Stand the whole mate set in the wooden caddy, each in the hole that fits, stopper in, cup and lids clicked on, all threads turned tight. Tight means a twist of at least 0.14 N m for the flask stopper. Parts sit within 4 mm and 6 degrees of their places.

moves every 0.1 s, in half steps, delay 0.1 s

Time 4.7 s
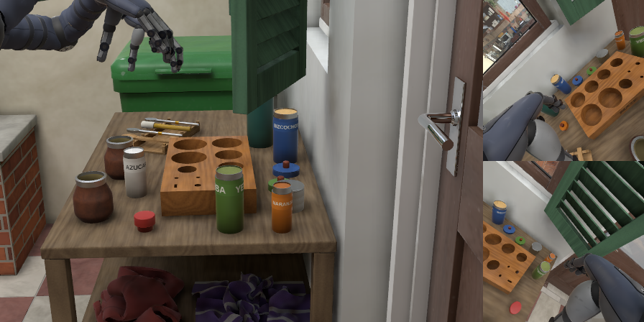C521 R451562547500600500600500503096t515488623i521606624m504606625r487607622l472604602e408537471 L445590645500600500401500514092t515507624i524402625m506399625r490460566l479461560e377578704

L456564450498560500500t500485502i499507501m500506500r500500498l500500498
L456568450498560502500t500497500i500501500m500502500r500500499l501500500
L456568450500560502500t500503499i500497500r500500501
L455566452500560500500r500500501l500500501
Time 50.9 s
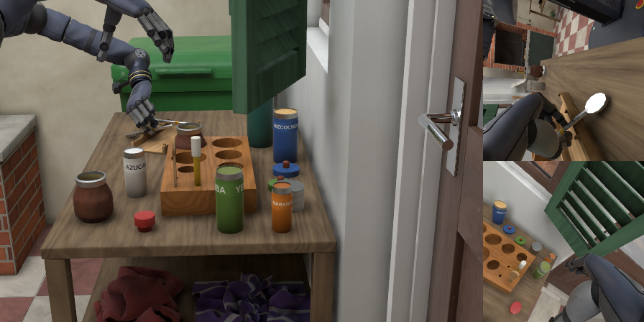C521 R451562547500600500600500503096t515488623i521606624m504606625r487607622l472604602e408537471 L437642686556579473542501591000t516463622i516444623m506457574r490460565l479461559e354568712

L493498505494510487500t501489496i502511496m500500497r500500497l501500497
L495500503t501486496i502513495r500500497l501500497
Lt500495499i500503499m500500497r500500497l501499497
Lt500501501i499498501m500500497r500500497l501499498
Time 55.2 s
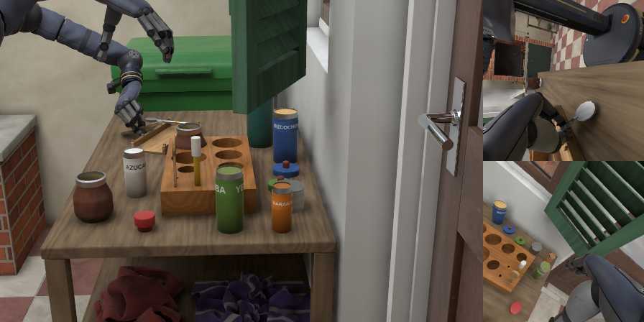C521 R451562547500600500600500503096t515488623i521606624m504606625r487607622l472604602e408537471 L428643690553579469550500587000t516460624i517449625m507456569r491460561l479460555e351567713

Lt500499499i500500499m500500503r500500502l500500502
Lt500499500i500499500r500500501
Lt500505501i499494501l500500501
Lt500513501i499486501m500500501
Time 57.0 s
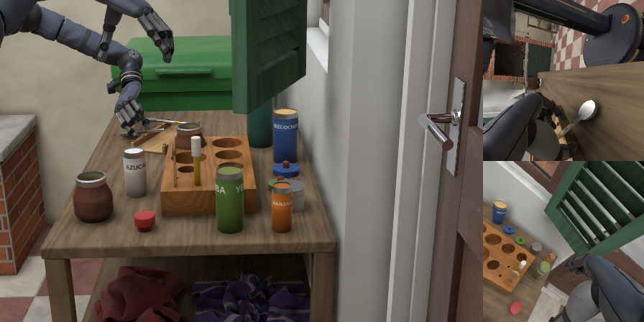C521 R451562547500600500600500503096t515488623i521606624m504606625r487607622l472604602e408537471 L428643690553579469550500587025t515481625i515426625m507456574r490460566l479461559e350566713

L481492515505504507500
L479494515505504507500
L479496517505504507500
L477498518505504509500
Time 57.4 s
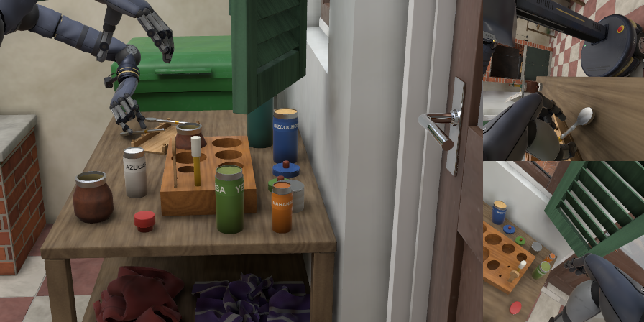C521 R451562547500600500600500503096t515488623i521606624m504606625r487607622l472604602e408537471 L424642694548582470552500585025t515481625i515426625m507456574r490460566l479461559e348565713

L477500518505504509500
L479500515503504507500
L482500513503504505500
L488500508
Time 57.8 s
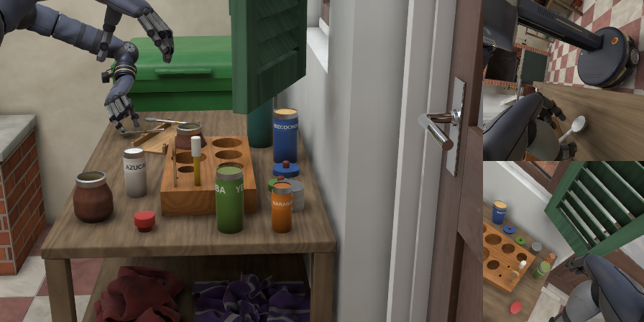C521 R451562547500600500600500503096t515488623i521606624m504606625r487607622l472604602e408537471 L418642698543586471555500584025t515481625i515426625m507456574r490460566l479461559e347565713

L496500501502500502500
hold
hold
L498508500500502500500
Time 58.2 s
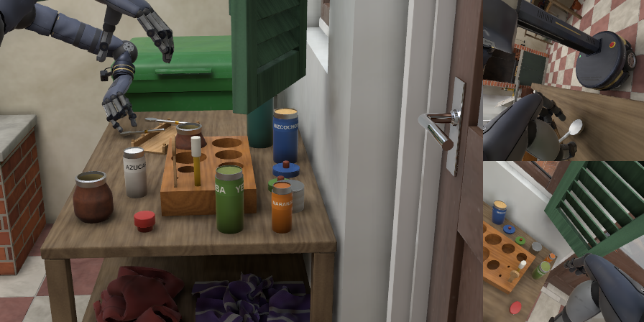C521 R451562547500600500600500503096t515488623i521606624m504606625r487607622l472604602e408537471 L417642699541587473555500583025t515481625i515426625m507456574r490460566l479461559e346564713

L496514499500504500500
L498516500500504500500
L498516500
L498514500
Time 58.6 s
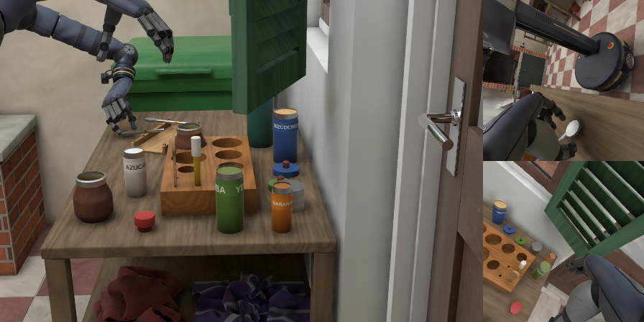C521 R451562547500600500600500503096t515488623i521606624m504606625r487607622l472604602e408537471 L416644698541587472557500582025t515481625i515426625m507456574r490460566l479461559e347565713

L500510500
L500506500
hold
hold
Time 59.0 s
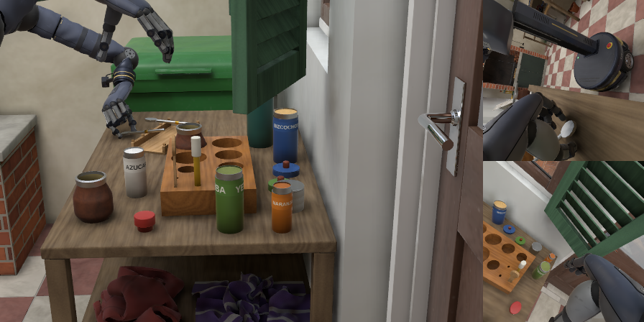C521 R451562547500600500600500503096t515488623i521606624m504606625r487607622l472604602e408537471 L416647698540587472557500582025t515481625i515426625m507456574r490460566l479461559e348566713

Lt500494500i500505500
hold
Lt500494500i500505500
Lt500495500i500506500
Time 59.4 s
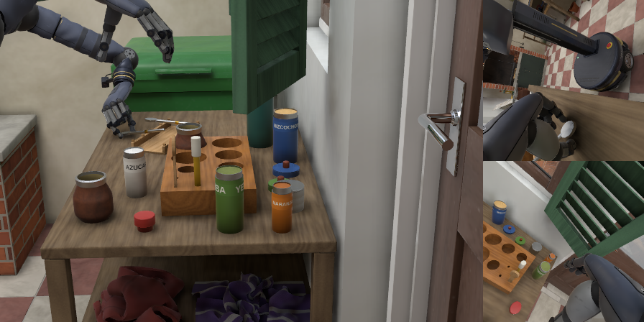C521 R451562547500600500600500503096t515488623i521606624m504606625r487607622l472604602e408537471 L416647698540587472557500582019t515476625i515430626m507456574r490460566l479461559e348566713

Lt500495500
Lt500495500i500506500
Lt500495500i500506500
Lt500495500i500506500
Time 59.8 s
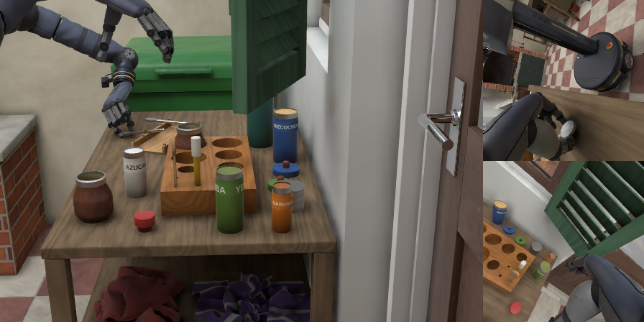C521 R451562547500600500600500503096t515488623i521606624m504606625r487607622l472604602e408537471 L416647698540587472557500582011t515471625i515435626m507456574r490460566l479461559e348566713

Lt501497499i501504499
Lt501493497i501508497m500500498r500499498l500500499
Lt501489496i502512496m500500497r500500497l501500497
Lt501490497i501509497m500500497
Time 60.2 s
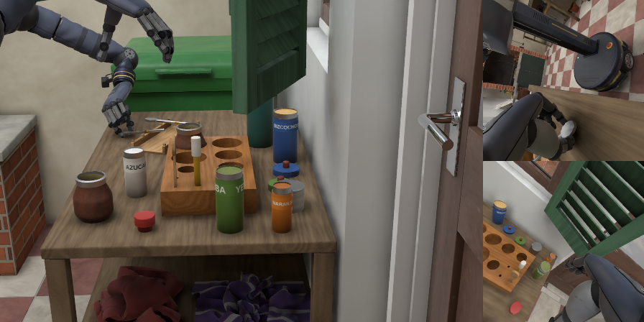C521 R451562547500600500600500503096t515488623i521606624m504606625r487607622l472604602e408537471 L416647698540587472557500582009t515471624i515437625m507456573r490460565l479461559e348566713

Lt501494499i501505499m500500497r500500497
Lt501495499i501504499m500500497r500500497l500500498
Lm500500497
Lt500495499m500500497r500499498l500499498
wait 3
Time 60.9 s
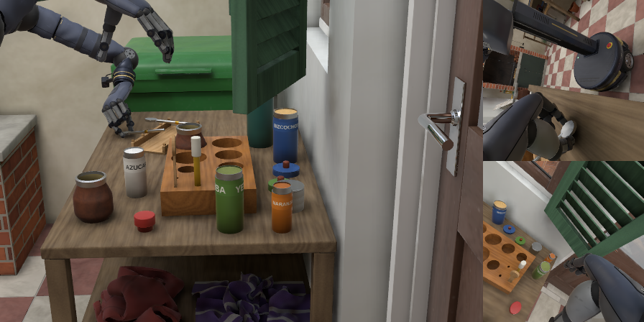C521 R451562547500600500600500503096t515488623i521606624m504606625r487607622l472604602e408537471 L416647698540587472557500582010t515471624i516437625m507456567r490459560l479460554e348566713

L500498500
L500492500
L500486500
L500480500
L500476500
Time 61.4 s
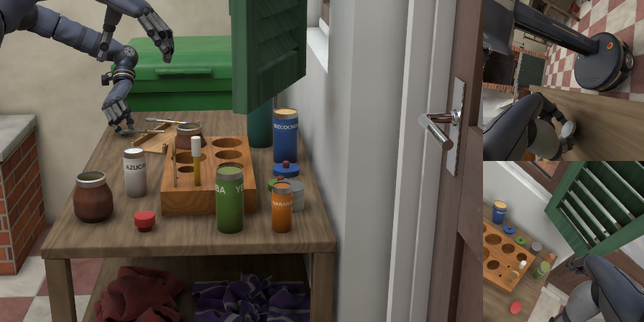C521 R451562547500600500600500503096t515488623i521606624m504606625r487607622l472604602e408537471 L416645698540587472557500582010t515471624i516437626m507456567r490459560l479460554e348565713

L500474500
L500476498
L500486498
L500494500
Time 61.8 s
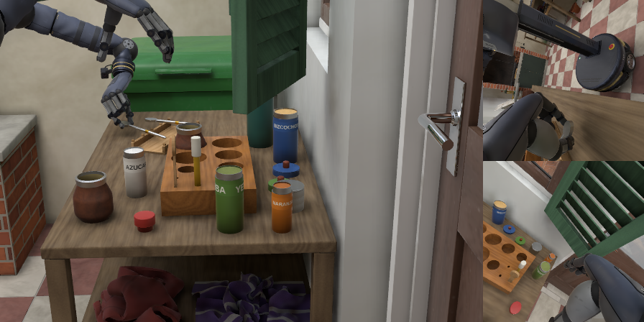C521 R451562547500600500600500503096t515488623i521606624m504606625r487607622l472604602e408537471 L416639698541587472557500582010t515471624i516437626m507456567r490459560l479460554e346564713

hold
hold
Lt501493498i500506498m500500501
Lt501490497i501509497m500500499r499499499l500500499
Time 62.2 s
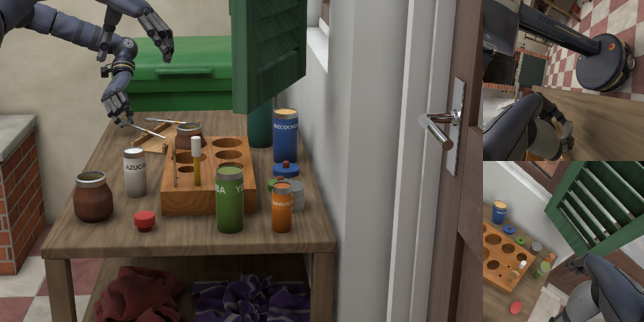C521 R451562547500600500600500503096t515488623i521606624m504606625r487607622l472604602e408537471 L416639698540587472557500582010t515471624i516437626m507456567r490459560l479460554e346564713

Lt501489497m500499498r500499498l500499498
Li502510497m500500497r500499498
Lm500500497r500499498l500499498
Lm500500498r500499498
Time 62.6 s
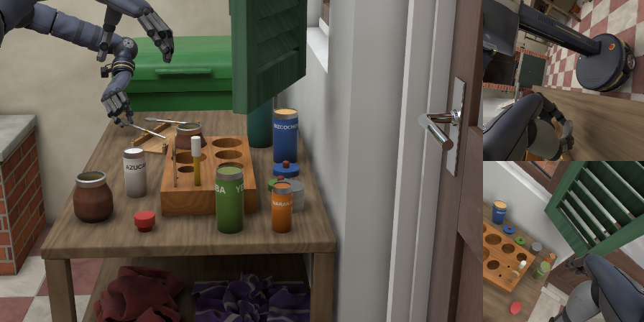C521 R451562547500600500600500503096t515488623i521606624m504606625r487607622l472604602e408537471 L416639698540587472557500582009t515470624i516437625m507456565r490458558l478459552e346564713

L500496500
L500494500
L500488500
L500484500
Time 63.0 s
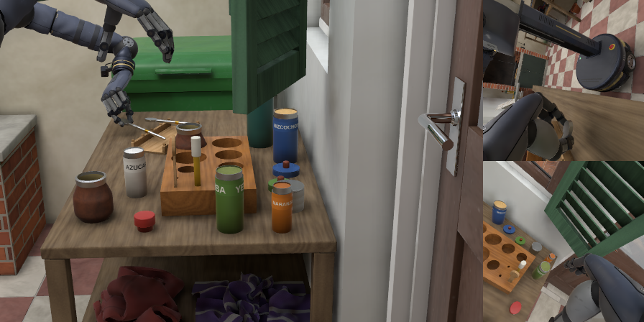C521 R451562547500600500600500503096t515488623i521606624m504606625r487607622l472604602e408537471 L416638698540587472557500582009t515470624i516437625m507455563r490457556l478458551e345564713

L500480500
L500480498
L500488498
hold
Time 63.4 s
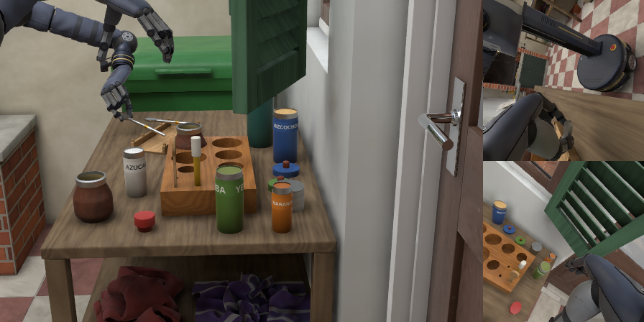C521 R451562547500600500600500503096t515488623i521606624m504606625r487607622l472604602e408537471 L416634698541587472557500582009t515470624i516437625m507455563r490457556l478458551e344563713

hold
L500484502
L500468500
L498456500
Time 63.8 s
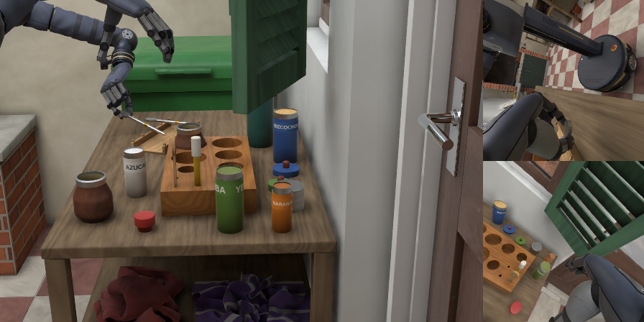C521 R451562548500600500600500503096t515488623i521606624m504606625r487607622l472604602e408537471 L416632699540587472557500582009t515470624i516437625m507455563r490457556l478458551e344562713

L498450498
L503446492500498502500
L509440485501494504500
L514440464505486509500
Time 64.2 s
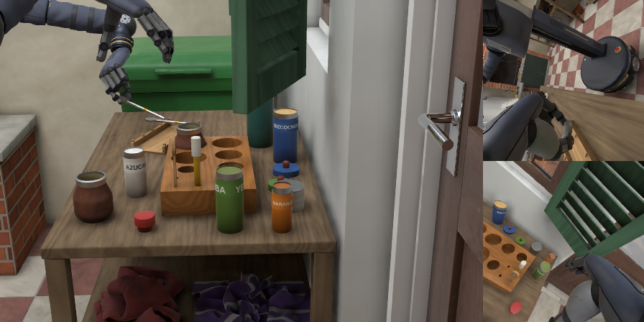C521 R451562547500600500600500503096t515488623i521606624m504606625r487607622l472604602e408537471 L417621697540587472556500583009t515470624i516437625m507455563r490457556l478458551e341561713

L522444443510476516500
L531450426511468522500
L537454415510464524500
L540456409510462528500
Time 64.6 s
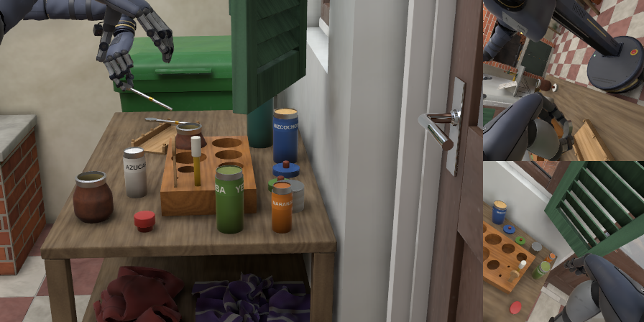C521 R451562547500600500600500503096t515488623i521606624m504606625r487607622l472604602e409537471 L422609685532594486539501592009t515470624i516437625m507455563r490457556l478458551e341560713

L540456409507460530500
Re500500500 L540456409505458529500e568504493
L540456409503460529500
L541456412501460529500
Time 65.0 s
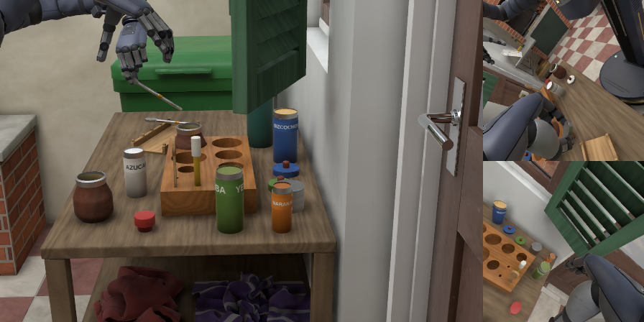C521 R451562548500600500600500503096t515488623i521606624m504606625r487607622l472604602e409537471 L430599665513599499510500600009t515470624i516437625m507455563r490457556l478458551e354562712

L541460412499458530500
L541464412495458530500
L540468409493458529500e574490472
Re498496498 L540472409491458531500t502489497i501511497e568486469
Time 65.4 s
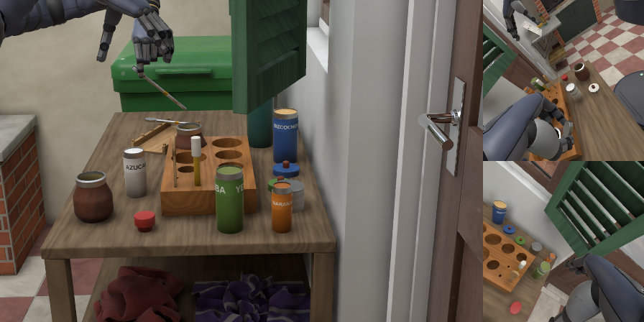C521 R451562547500600500600500503096t515488623i521606624m504606625r487607622l472604602e409537471 L439591645490599497479500598009t515470624i516437625m507455563r490457556l478458551e372562708

L542476410489458529500t502486496i501513496
L541480412487458528500t502484495i502515495
L541484412483456528500t502482495i503517494
L541492412482456525500t502480494i503520493
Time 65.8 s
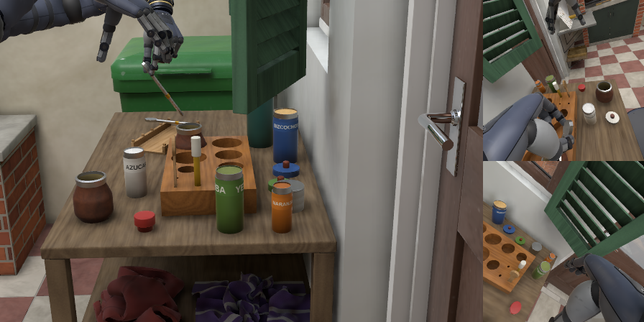C521 R451562547500600500600500503096t515488623i521606624m504606625r487607622l472604602e408537471 L447586625470594483449500586008t516469624i515438625m507456563r490457556l478458551e387560700

Re500500502 L539500411480456525500t502478493i504522492e537500472
L537512411478456523500e530506477
L537520413476458520500e526514478
L535528415475458518500e526516476
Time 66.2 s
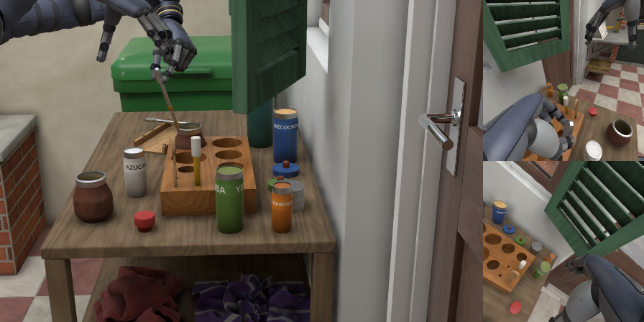C521 R451562547500600500600500503096t515488623i521606624m504606625r487607622l472604602e408537471 L456586604464583458424500565007t516469624i516438625m507456563r490457556l478458551e396560694

L532532418475458516500e522514479
L526534429478464512500
L521534445481472507500
L514534466487482504500
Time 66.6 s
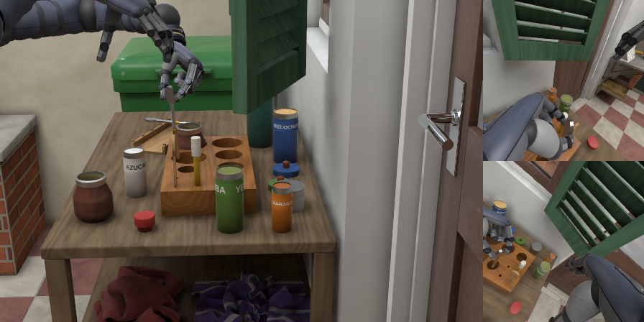C521 R451562547500600500600500503096t515488623i521606624m504606625r487607622l472604602e408537471 L463592586470570435409499542007t515469624i517438625m507456563r490457556l478458551e401564688

L507532485493490503500
L501518496t502482494i502519493r499499499
L498506500t502489497i501512496m500499499
Lt501491498i500510497
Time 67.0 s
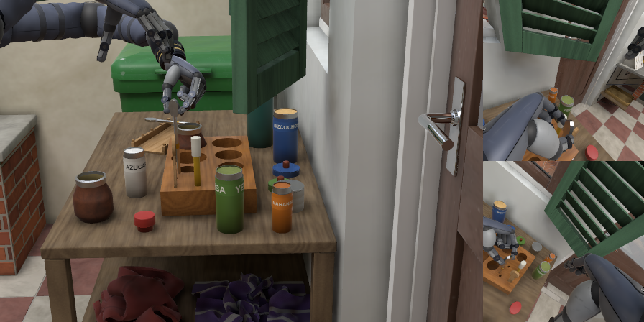C521 R451562547500600500600500503096t515488623i521606624m504606625r487607622l472604602e408537471 L464597583473566430407499536008t515469624i516438625m507455563r490457556l478458551e403567687

Li501510497
L500500500
L498500498498500500500
L497500495494500499500
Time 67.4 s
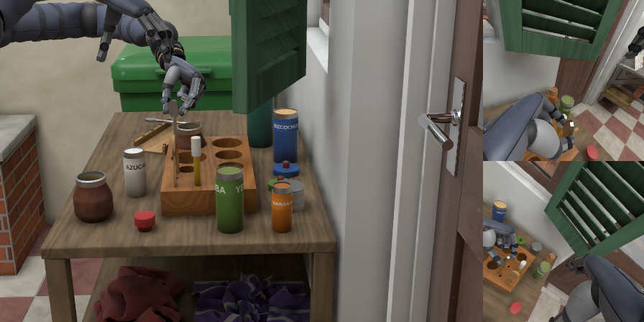C521 R451562547500600500600500503096t515488623i521606624m504606625r487607622l472604602e408537471 L464598583473566430407500535009t516470625i515438625m507455562r490457556l478458551e403567687

L497502495492500501500
L497502495494500501500
L499504496496500499500
L498508498
